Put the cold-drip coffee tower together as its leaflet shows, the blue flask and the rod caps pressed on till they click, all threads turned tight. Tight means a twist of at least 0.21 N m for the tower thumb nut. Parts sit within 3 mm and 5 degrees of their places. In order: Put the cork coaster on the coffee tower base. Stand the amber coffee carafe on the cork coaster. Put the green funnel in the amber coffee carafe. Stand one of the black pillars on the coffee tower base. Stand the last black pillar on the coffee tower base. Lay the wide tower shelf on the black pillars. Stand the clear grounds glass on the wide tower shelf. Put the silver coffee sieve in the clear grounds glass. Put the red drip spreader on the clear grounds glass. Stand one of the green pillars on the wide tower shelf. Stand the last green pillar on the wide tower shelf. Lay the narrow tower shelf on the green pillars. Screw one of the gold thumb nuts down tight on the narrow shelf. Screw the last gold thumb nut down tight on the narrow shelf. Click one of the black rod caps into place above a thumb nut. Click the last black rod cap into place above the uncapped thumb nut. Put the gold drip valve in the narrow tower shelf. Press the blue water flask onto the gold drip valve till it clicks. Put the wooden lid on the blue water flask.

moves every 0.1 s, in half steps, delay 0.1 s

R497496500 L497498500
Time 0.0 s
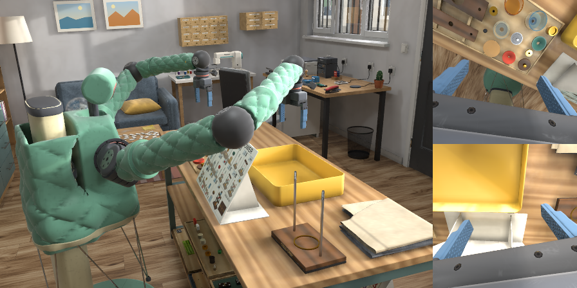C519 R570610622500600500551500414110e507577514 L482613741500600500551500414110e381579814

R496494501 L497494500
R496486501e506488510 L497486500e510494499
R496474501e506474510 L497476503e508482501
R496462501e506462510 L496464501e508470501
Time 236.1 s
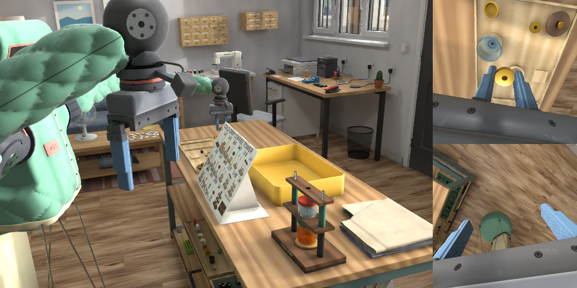C519 R473559393500600500455500411110e363560365 L504641729500600500401500483029e379575751

L522424418498502501500e552468484
L522428421498504501500e554470483
L522428421e553468482
L521428419500502500500
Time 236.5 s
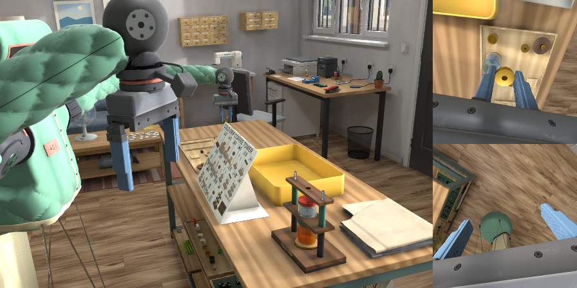C519 R473559393500600500455500411110e363560365 L509626712500600500401500485029e388569749

L522426418
L524430417500502500500
L526436413500504500500
L526458407e570460465
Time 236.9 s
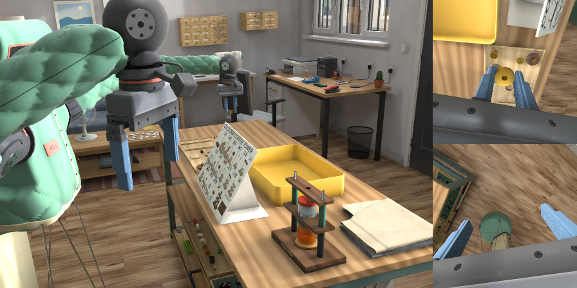C519 R473559393500600500455500411110e363560365 L515612694500600501401500487029e399562744

L528476397e570460462
L528488397499502498500
L529494395499504498500
L530498396500504500500
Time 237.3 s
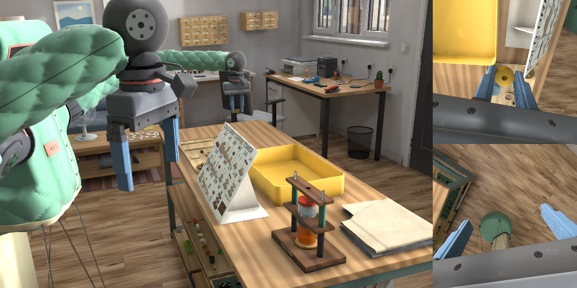C519 R473559392500600500455500411110e363560365 L522609671500600501401500488029e413556736

L530498396e580474446
L530498399497502500500e577474442
L530496399499504498500
L528496397
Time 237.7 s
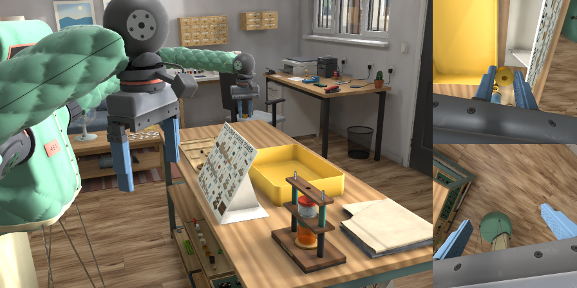C519 R473559392500600500455500411110e363560365 L529609648500600500400500491029e428550725

L528496397500504500500
L528498397e575486428
L530500399499502498500e574486424
L530496396499502498500e572488421
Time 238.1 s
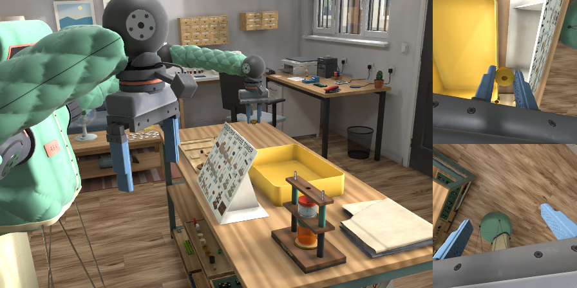C519 R473559392500600500455500411110e363560365 L536609625500600501400500493029e442547711

L528496397499504498500e571490416
L528498397
L528498397499502498500
L530498396500502500500
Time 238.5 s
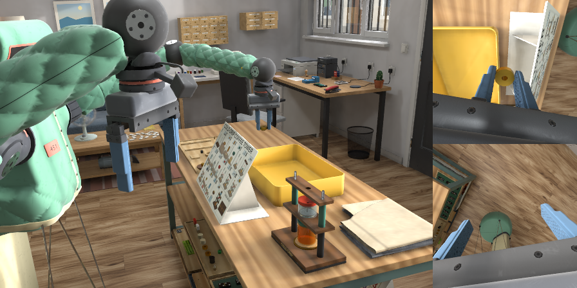C519 R473559392500600500455500411110e363560365 L543609603500600500400500495029e455544695

L530498396500504500500
L528498397
L528500397499502498500
L530502399499502498500e551506394
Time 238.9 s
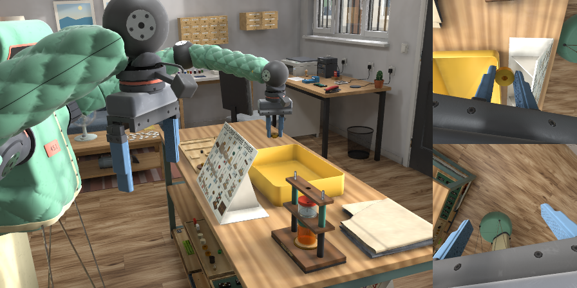C519 R473559392500600500455500411110e363560365 L550609579499600501400499497029e467544676

L528506400499504498500
L528508400
L528510400499502498500
L530510396499502498500
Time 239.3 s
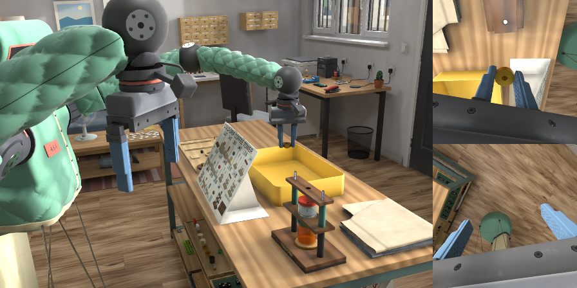C519 R473559392500600500455500411110e363560365 L556612557499600500400499499029e475546655

L530510399502504499500
L528510400
L527510399499502498500
L528508397
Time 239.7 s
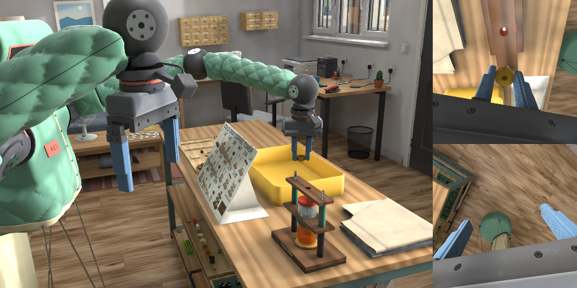C519 R473559392500600500455500411110e363560365 L563615534499600501400499501029e480550631

L529510402
L526510410
L521512422
L514514449
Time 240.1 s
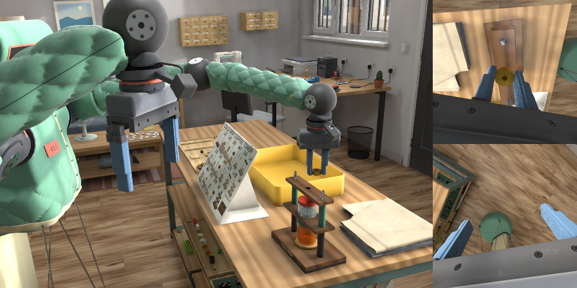C519 R473560392500600500455500411110e363560365 L570618514499600500400499501029e482556607

L510514468
L506512485
L501510492
L499504498
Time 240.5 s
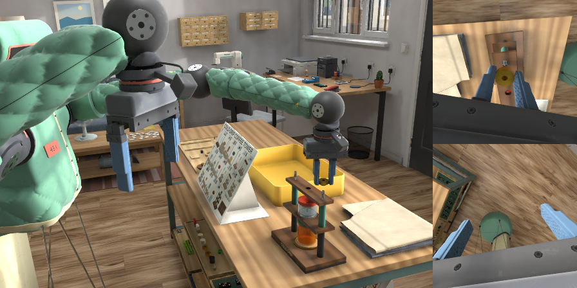C519 R473559393500600500455500411110e363560365 L571621508500600500400500501029e481559600

L497500500
hold
hold
hold
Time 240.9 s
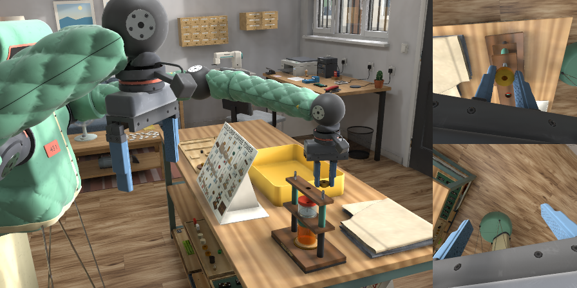C519 R473559392500600500455500411110e363560365 L571622508500600500400500501029e481559599

hold
L495496504
L494496508
hold
hold
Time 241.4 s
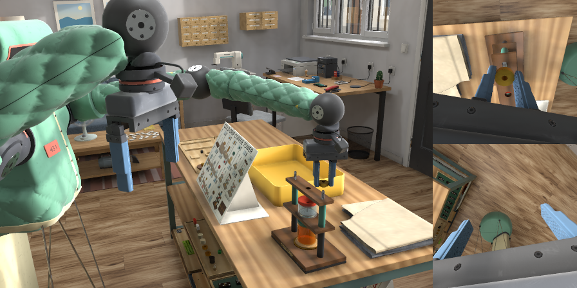C519 R473559392500600500455500411110e363560365 L571622509500600500400500501029e481559600

hold
hold
L497502503
L497508503
L497512503
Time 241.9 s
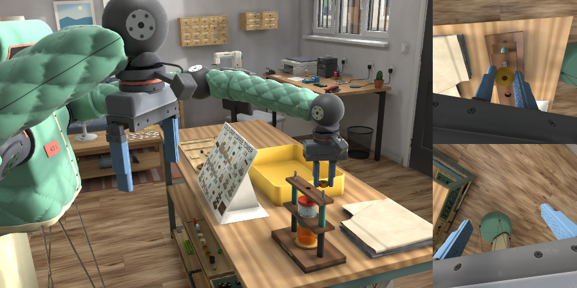C519 R473559392500600500455500411110e363560365 L571623508500600500400500501029e481560600

L497512503
L497510503
L497508503
L497506505
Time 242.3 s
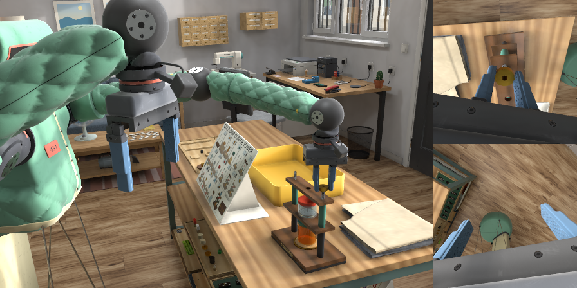C519 R473559392500600500455500411110e363560365 L571626508500600500400500501029e482561600

hold
hold
L495508504
L495518504
L498520504
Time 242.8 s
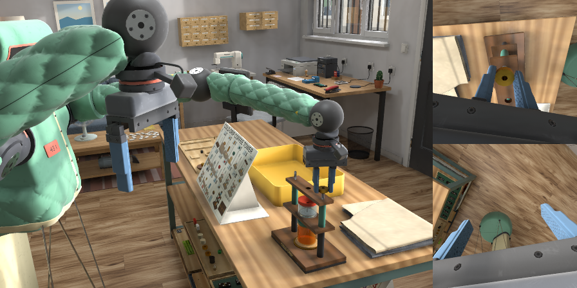C519 R473559392500600500455500411110e363560365 L571628508500600500400500501029e482562601

L497512505500508500500
L495504504500544500500
L497500505500582500500
L497500505500602500500
